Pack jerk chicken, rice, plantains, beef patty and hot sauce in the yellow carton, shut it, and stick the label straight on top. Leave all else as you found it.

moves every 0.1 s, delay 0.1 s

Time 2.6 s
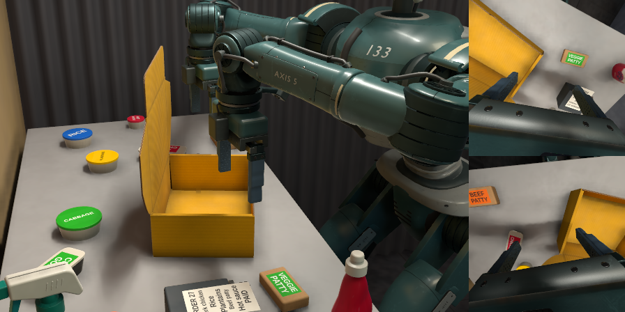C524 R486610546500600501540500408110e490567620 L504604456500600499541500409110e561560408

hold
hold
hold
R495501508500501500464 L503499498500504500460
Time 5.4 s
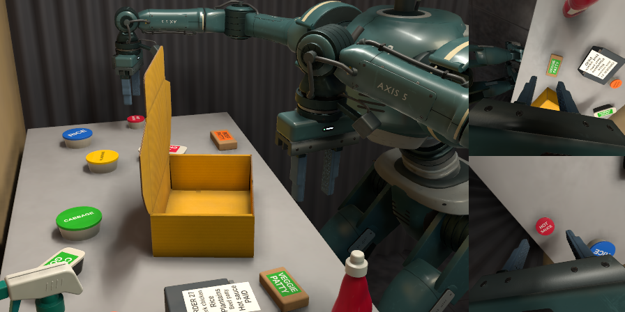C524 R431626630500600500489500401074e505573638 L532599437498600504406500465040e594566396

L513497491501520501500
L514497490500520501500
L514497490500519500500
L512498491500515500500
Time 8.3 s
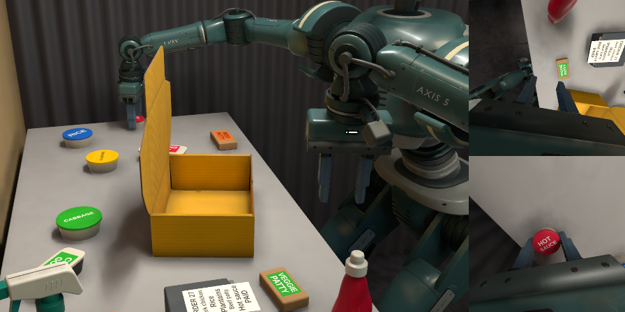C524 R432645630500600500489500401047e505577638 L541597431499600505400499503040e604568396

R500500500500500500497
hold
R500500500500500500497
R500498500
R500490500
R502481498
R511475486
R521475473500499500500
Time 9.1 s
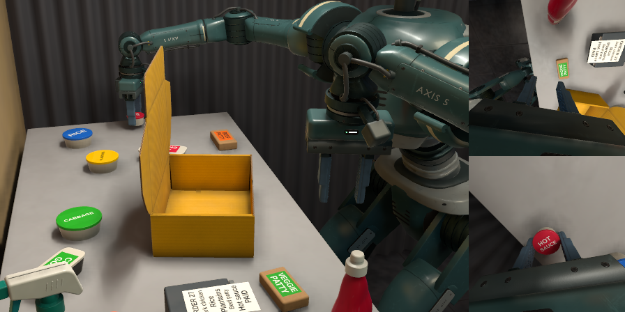C524 R433640629500600500488500401047e507576639 L541597431499600505400499503040e604568396

R529480464
R532487460
R533491457499499500500
R534493456
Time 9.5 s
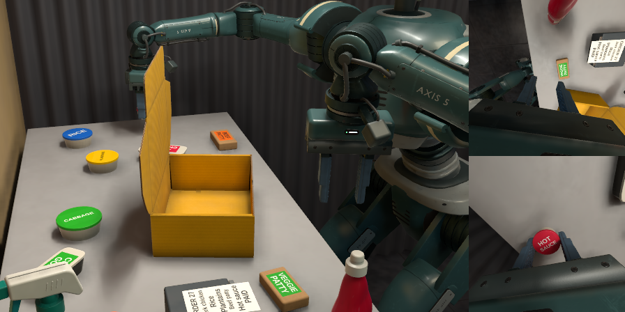C524 R444632614499600501490501401047e514574644 L541597431499600505400499503040e604568396

R534493455499499499500
R533493455500499499500
R532493455
R532492454499498499500
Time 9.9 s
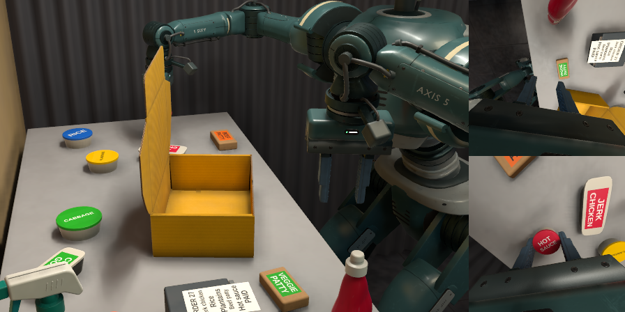C524 R458629596499600500491500400047e515574645 L541597431499600505400499503040e604568396

R531491454
R530491453e483498489 Le500500501
R529490453500499500500e478497485
R528490453500498500500e475496481 Le501500500
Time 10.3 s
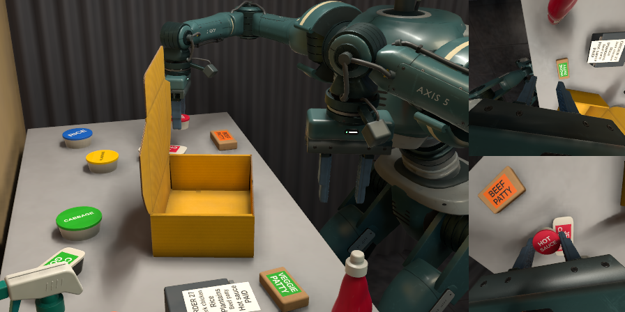C524 R471625577500600500493500400047e508573640 L541597431499600505400499503040e604568396

R527491452e472497476
R525492451499499499500e469496470
R523493450499498499500e467496463
R522494450e467496458
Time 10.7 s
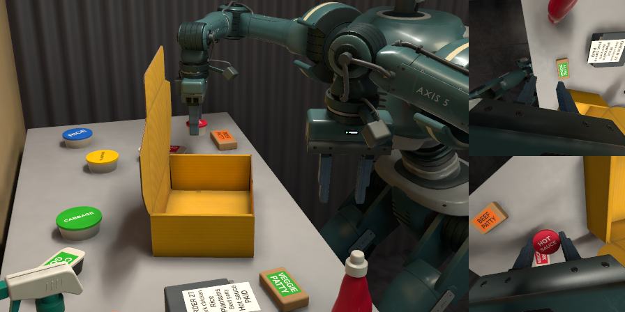C524 R482622557499600500495500400047e495572628 L541598431499600505400499503040e604568396

R520495448500499500500e468494454
R518496448500499500500e471495449 Le500499500
R517497447e474496445
R516497446499499499500
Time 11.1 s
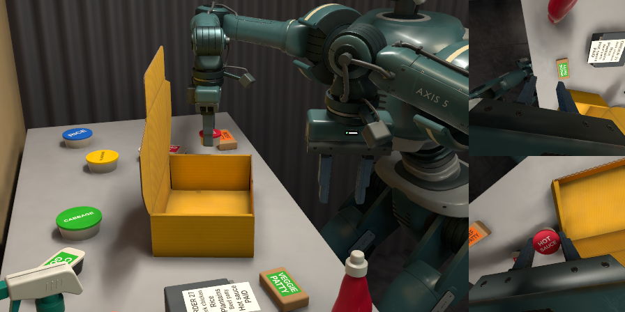C524 R490620535499600500497500400047e483569606 L541597431500600505400499503040e604568396

R515500447
R514499447499499500500
R514499448500498500500
R513499451
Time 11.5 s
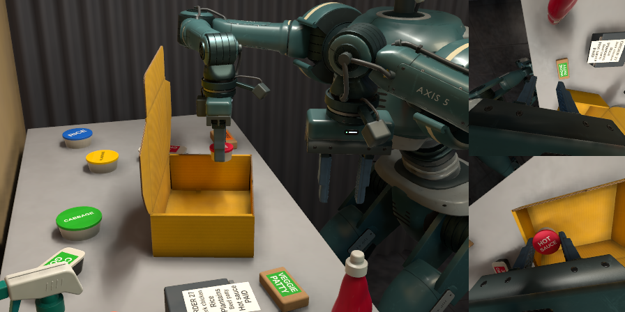C524 R496619513500600500498500400047e478569582 L541597431499600505400499503040e604568396

R510502463
R506504475
R503503488
hold
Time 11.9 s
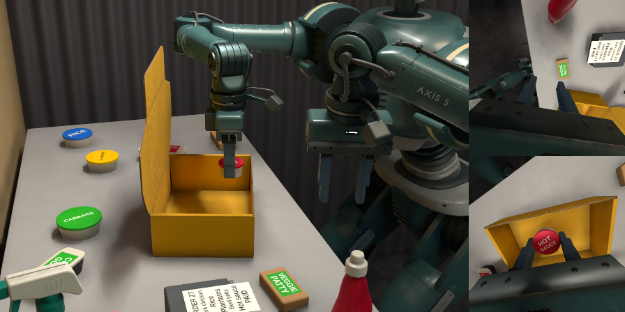C524 R500620499500600501499501400047e478569570 L541597431499600505400499503040e604568396

hold
hold
R497508500
R496518500
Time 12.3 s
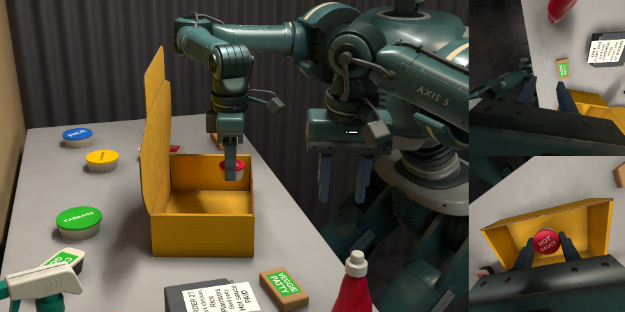C524 R500620499500600500499500400047e478570570 L541597431499600505400499503040e604568396

R497531501
R499539501
R500540500
R500535500e501515499
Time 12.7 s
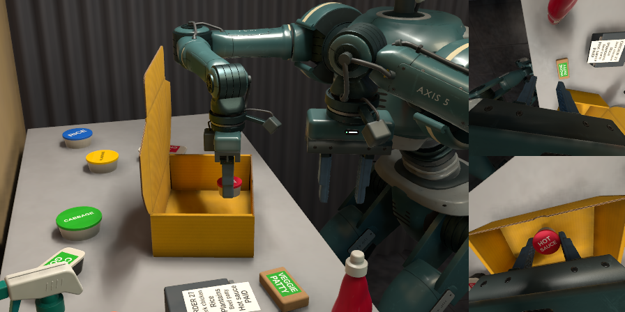C524 R498634499500600500499500400047e478577570 L541597431499600505400499503040e604568396

R500526500e501510499
R500517500499500500511
R500509500
R500503500
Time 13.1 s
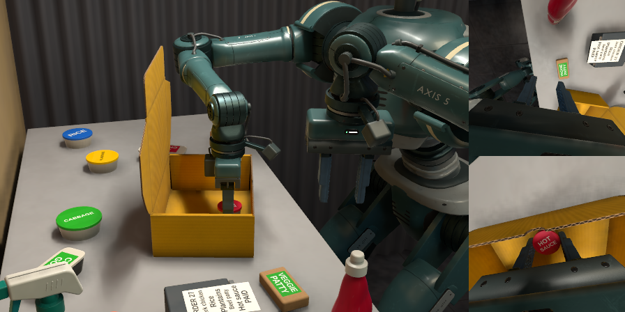C524 R498644499500600500499500400052e478581571 L541598431499600505400499503040e605567396

hold
R500498500
R500489500
R500477500
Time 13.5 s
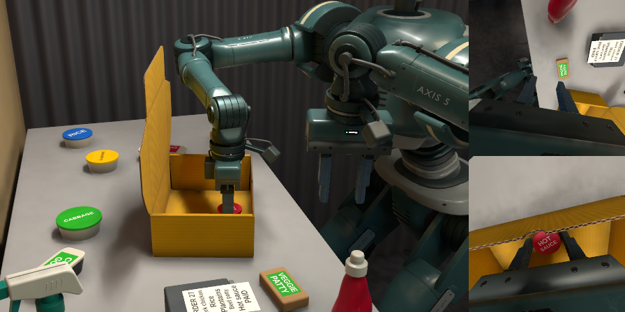C524 R499642499500600500499500400058e478580571 L541597431499600505400499503040e605567396

R500462500
R499452502500500500540
R498454513501501500540
R495462526501502500540
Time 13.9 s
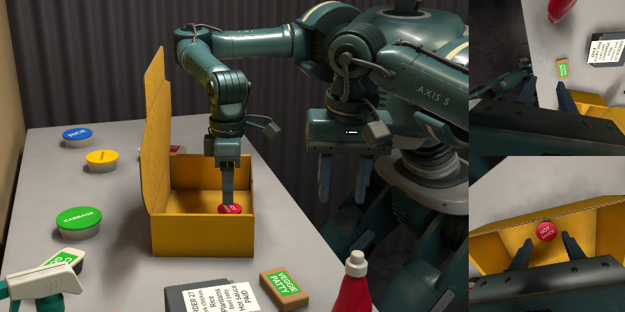C524 R498627500500600499499499400064e478571573 L541597431499600505400499503040e605567396

R492473541500503500533
R490482551500505500500
R489486557501506501500
R489488556501507501500
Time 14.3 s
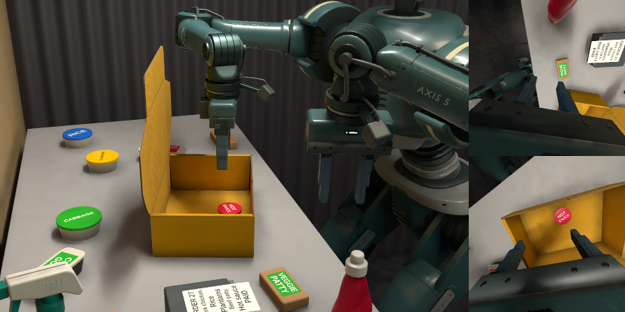C524 R495616517500600500493500400100e479568593 L541597431499600505400499503040e605567396

R488488556501507501500e519493557
R486488557502508502500
R484488556502508502500
R480489555502508502500
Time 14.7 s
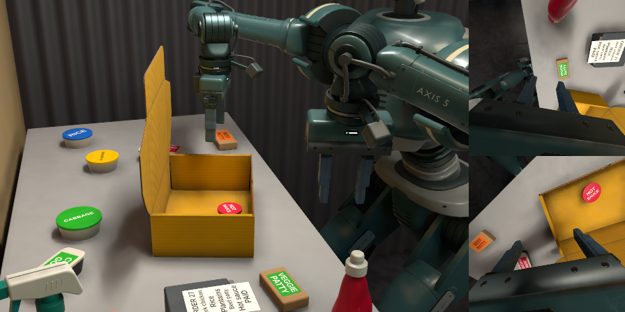C524 R490611541497600501483500401101e488566617 L541597431499600505400499503040e604568396

R476492553502508503500 L500500500
R470493550502509503500
R463495544502509503500
R455498538502509504500e516502517
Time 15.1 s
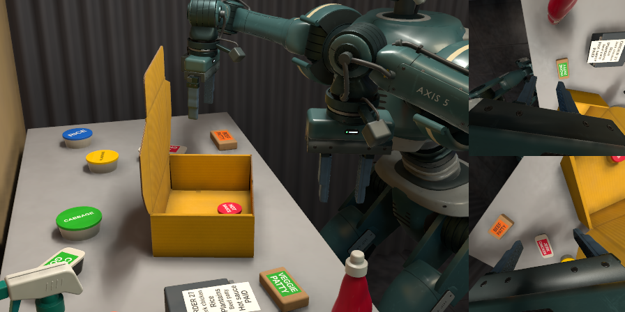C524 R479608562494600503471501404101e500569633 L541597431499600505400499503040e604568396

R448503528502508504500e506501507
R445507517502508504500e495501496
R442512505502508504500e485501485
R442515495502507505500
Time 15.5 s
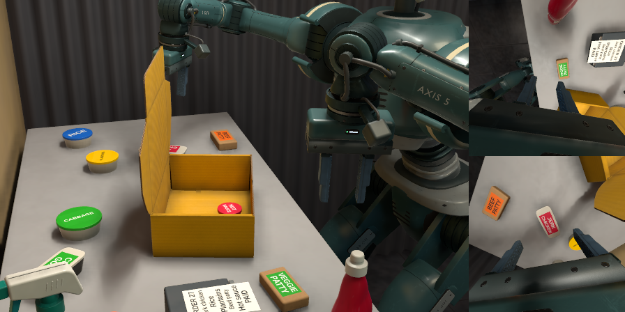C524 R458609573490599506459502409101e499569632 L541597431499600505400499503040e604568396

R445517485501506505500
R447520478501506505500
R450522473501505504500
R455522472501503504500
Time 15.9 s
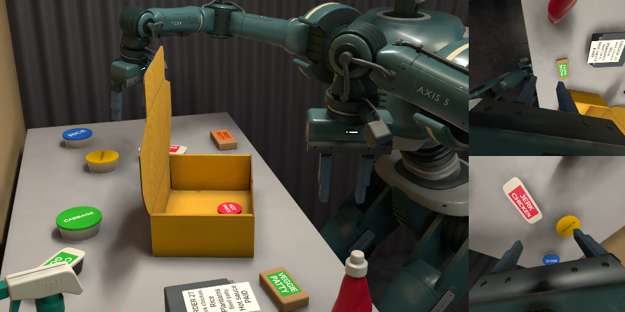C524 R436617567485598509451501413101e489571618 L541597431499600505400499503040e604568396

R467520478
R479518486
R490512493500500501500
hold
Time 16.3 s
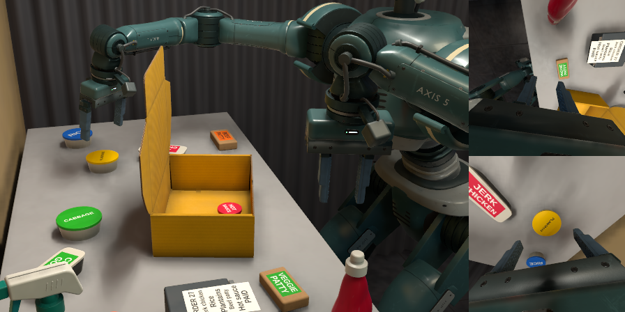C524 R424624560483598511450500414101e484573609 L541597431499600505400499503040e604568396

R500500498500500501500
hold
R500502500500500500497
R500510501
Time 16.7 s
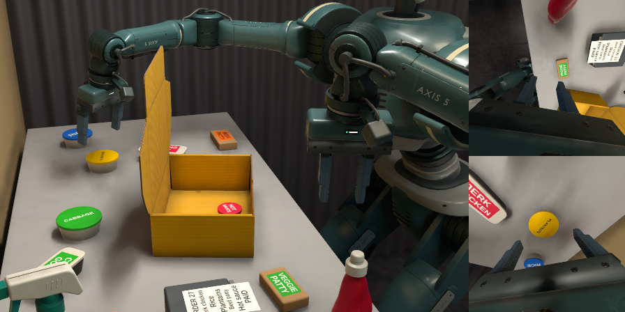C524 R423625559482598511449500414101e484573609 L541597431499600505400499503040e604568396

R499521503
R499533503500500500497
R498539503
R498535502500500500497
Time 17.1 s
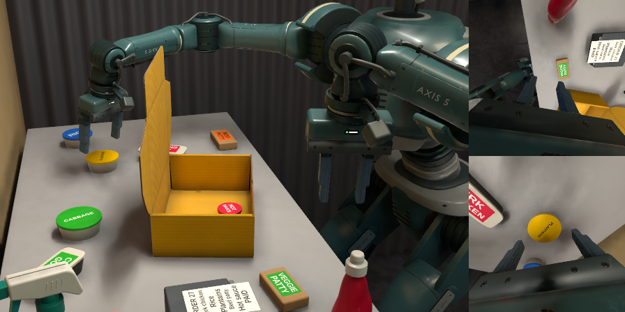C524 R423635561483598511449500414095e484578609 L541597431499600505400499503040e604568396

R498524501
R500512500500500501497
R500504500
R500500500500500500497
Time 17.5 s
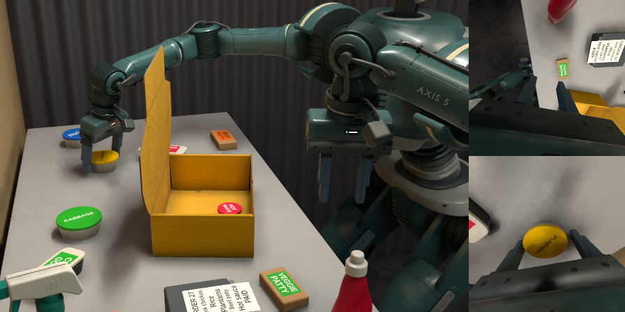C524 R422643561482598511450500414089e484580608 L541597431499600505400499503040e604568396

hold
R500500500500500500497
hold
R500500500500500500497
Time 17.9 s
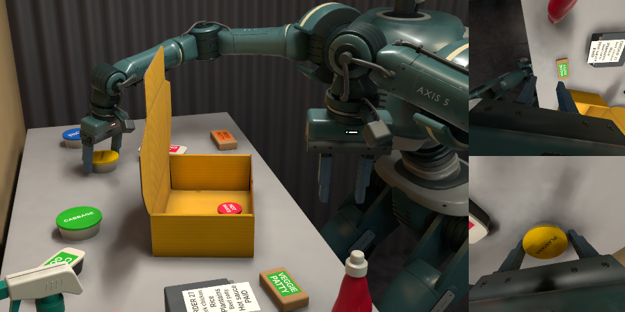C524 R422644561482598511449500414083e484580608 L541597431499600505400499503040e604568396

R500500500
R500500500500500500497
hold
R500500500500500500497
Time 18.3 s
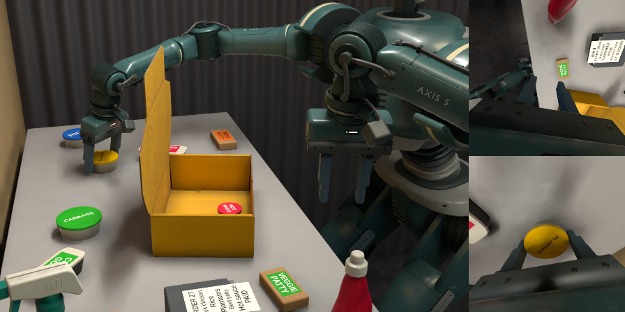C524 R422644561482598511449500414077e484580608 L541597431499600505400499503040e604568396

hold
R500500500500500500497
R500498500
R501490500
R503478501
R512466507499500500500
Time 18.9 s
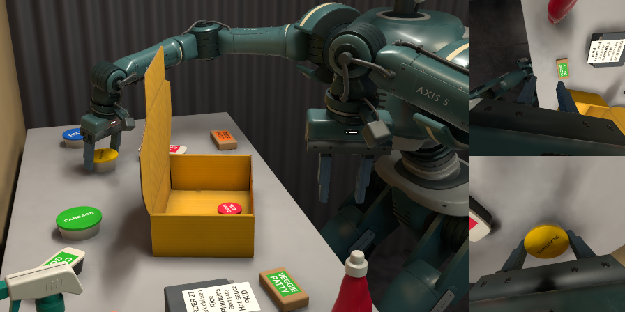C524 R423639561482598511449500414076e484579609 L541597431499600505400499503040e604568396

R523460514e512482526
R531460522
R536463525
R541467525
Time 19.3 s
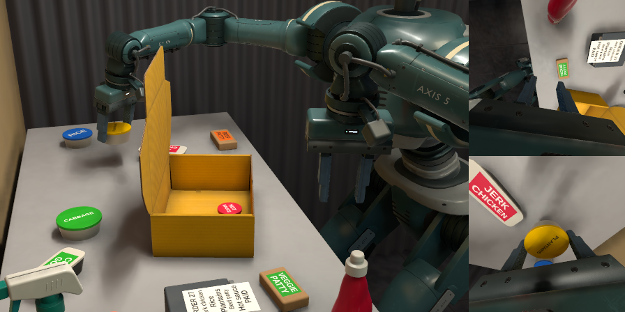C524 R435624569482598510450499414076e491573622 L541597431499600505400499503040e605567396

R544470520
R549473512499500499500
R552478503
R555484493
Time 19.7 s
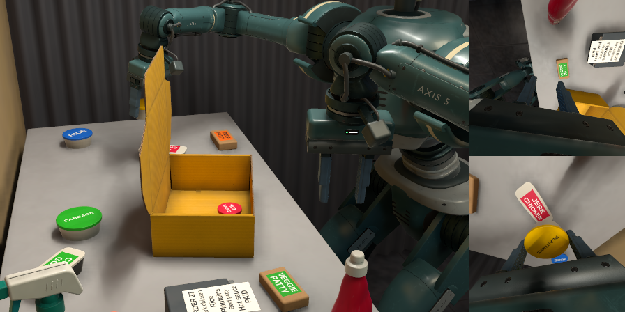C524 R454613574482598509450498414076e500570633 L541597431499600505400499503040e605567396

R555489485
R549493474
R543496463e481492479
R532501453e471490467
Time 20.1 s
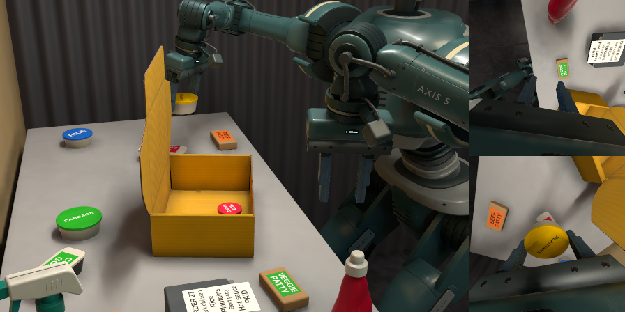C524 R474609564482598509450499414076e499569631 L541597431499600505400499503040e604568396

R522503448
R513505443
R506507443
R501508442
